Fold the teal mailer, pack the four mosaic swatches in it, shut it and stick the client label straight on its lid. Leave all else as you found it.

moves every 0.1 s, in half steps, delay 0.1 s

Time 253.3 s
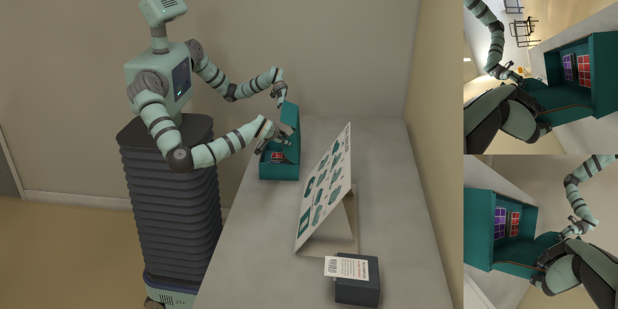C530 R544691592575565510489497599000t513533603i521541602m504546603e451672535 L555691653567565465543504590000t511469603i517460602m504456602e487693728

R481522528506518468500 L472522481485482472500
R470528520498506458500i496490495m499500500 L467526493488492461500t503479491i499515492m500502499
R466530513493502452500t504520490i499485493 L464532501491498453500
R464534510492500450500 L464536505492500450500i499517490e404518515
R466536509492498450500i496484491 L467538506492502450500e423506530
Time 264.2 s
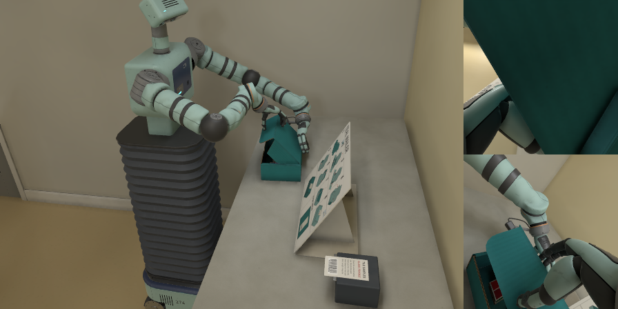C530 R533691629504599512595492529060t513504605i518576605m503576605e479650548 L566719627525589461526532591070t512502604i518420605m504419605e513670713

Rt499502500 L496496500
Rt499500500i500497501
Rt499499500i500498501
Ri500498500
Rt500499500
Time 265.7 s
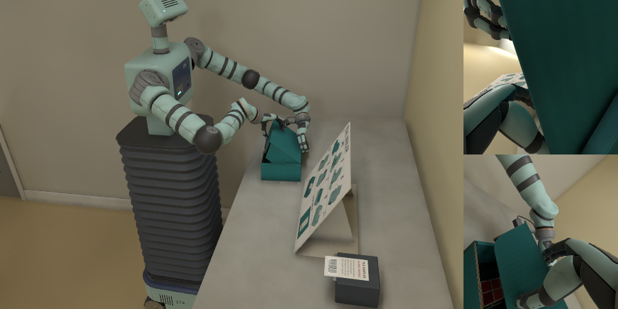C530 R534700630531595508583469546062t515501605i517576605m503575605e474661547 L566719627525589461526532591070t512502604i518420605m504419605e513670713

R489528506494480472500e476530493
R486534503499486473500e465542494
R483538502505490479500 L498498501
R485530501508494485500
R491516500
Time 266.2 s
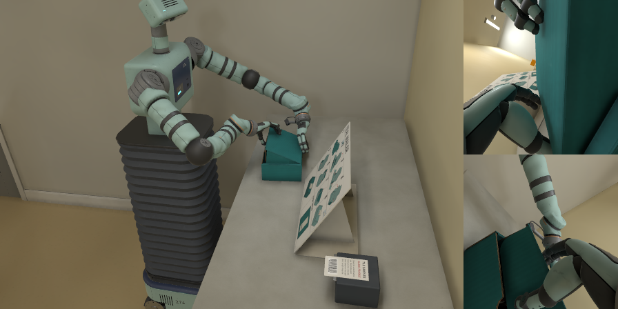C530 R531708631550586512567452557063t515500604i517577605m503575605e466670545 L566719627525589461526532591070t512502604i518420605m504419605e513670713

hold
R498500501
hold
R498500501498500508500t498501500i501499500 L500492500
R494500501493500524500t499500500i500499500 L504480500
R491498500487502539500t500499500i500501500m500501500 L507470501500498500500
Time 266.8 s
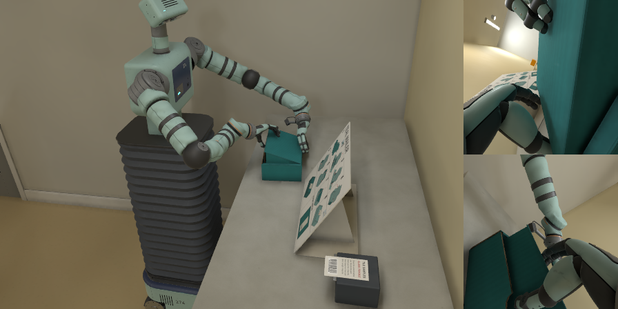C530 R531709631550586513567452556064t515500604i517578605m503575605e464672545 L566719627525589461526532591070t512502604i518419605m504419605e513670713

R489500501484502547500t500499500m500502500 L510466502
R488500502485502549500t500499500m500501500e561422517 L509464513
R490502503484504547500t500499500 L507458539
R494506501485504544500t500499500i500501500m501500500 L506452562
R495506503487504543500 L504450577
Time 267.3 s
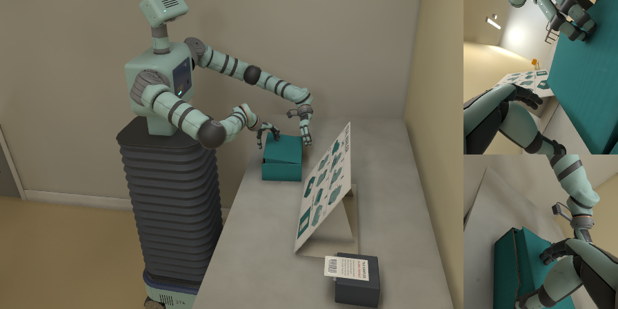C530 R527711631512599500581491558068t515499604i517580605m503578605e478655549 L569710631525589462525532591070t512502604i518419605m504419605e515666718

R495506503487504536500 L501458570e495476555
R496502502492502520500 L501474540
R497498499498502508500m500499501 L500488513
R496500497
hold
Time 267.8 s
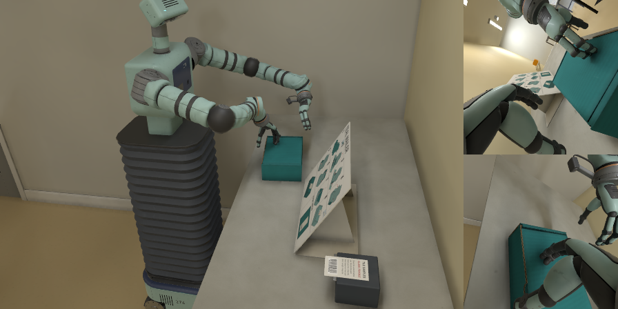C530 R526712631486599491582516555069t515498604i516581605m504579605e485646555 L571702645525589462526532591070t512502604i518419605m504419605e514661730

hold
Rm499499500
R494486497t500501500i500499500m499498500 L493494508500498500500t500499500i500501500m500501500
R484450491503498496500m499497500 L480484526501498502500
R477430478508496489500t498505500i501494501m500497500 L469480539505496504500t500495500i500504500m500505500
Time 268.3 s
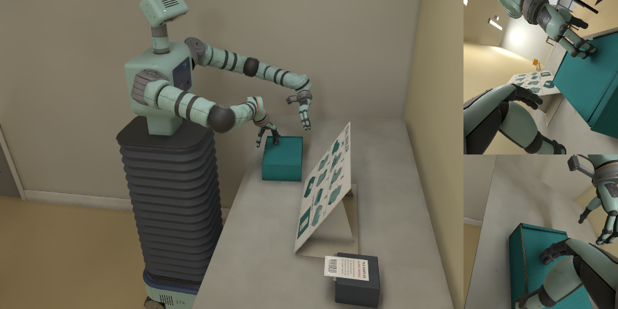C530 R526711631486599491582517555069t515498604i516581605m503578605e485646555 L570702645525589462525532591070t512502604i518420605m504419605e514661731

R479446457517494480500t498507501i501494501 L467484536508494507500t500493501m500502500
R482468440522494473500t498502500i501497501 L468488526510492511500t500497500i500501500
R482478428523494470500t499505500i501495500m500496500 L470492520511492512500t500495500i500505500m500505500
R484482427524492469500t500507500i500496500m500498500 L472492519512492514500t500496500m500510500
R485484429524492469500t500501500i500501500 L472494519512490514500t500495500i500505500m500505500
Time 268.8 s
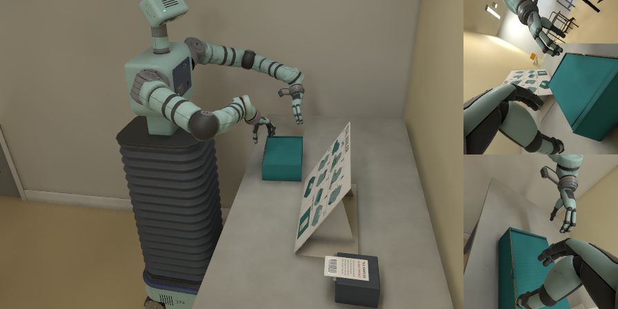C530 R522699619506600506580492560059t513504605i518575606m503575605e470644535 L562698655521593470517527595060t513496604i518424605m504423605e511655742

R488484430523494467500t500503500i500497500m500495500 L473494521513490511500t500495500i500505500m500505500
R490486435522496465500t500504500i500496500 L473492521511492512500t500496500i500505500m500505500
R497492438523504463500t500504500i500491500m500495500 L474492523511492512500t500496500i500505500
R508500446522516461500t500504500i500496500m500495500 L475492522509494509500t500496500i500505500m500505500e497470515
R517508450520526457500t500504500i500495500m500495500 L477490521508494507500t500496500i500504500
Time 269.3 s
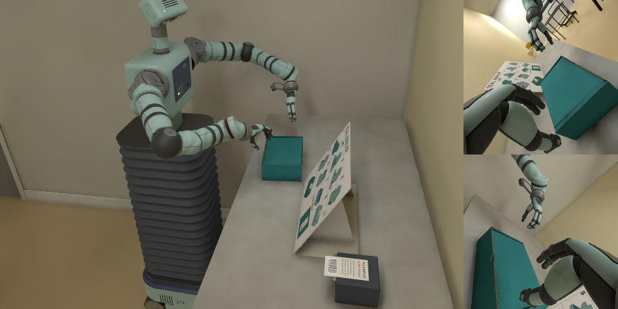C530 R521695601536589528569455556046t513510605i518569606m503569605e442651521 L555697661512598482505517598044t513489604i518432605m504433605e509647748

R523510449521530455500t500504500i500496500m500496500 L477490521507494510500t500496500m500501500
R525510448521534455500t500504500i500496500m500496500 L478492523507494510500t501500500m500501500
R524512451520536456500t500501500m500499500 L478492523507494510500t500498500i500502500m500501500
R524514451520536456500t500508499i500494499m500497499 L476492524506494508500t500499500i500501500
R524514451520536456500t500503500i500498500m500498500 L476492524508494507500t500499500
